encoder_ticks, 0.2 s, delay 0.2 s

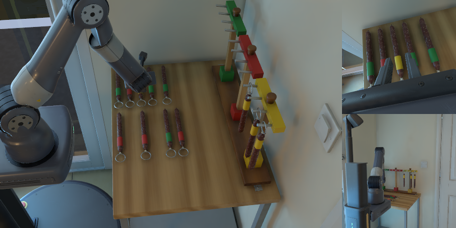R joints -22 49 104 86 40 32, 423 299 84, 4 71 -70, 100 2 9, 29. Torso joints 536. Base. Camera 412 -746 1078, 8 65 -75, 99 -11 1
1802,2600,3236,3023,2506,2417,29,536,0,0,2048

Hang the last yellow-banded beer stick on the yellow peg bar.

1784,2642,3210,3011,2511,2481,29,536,0,0,2048
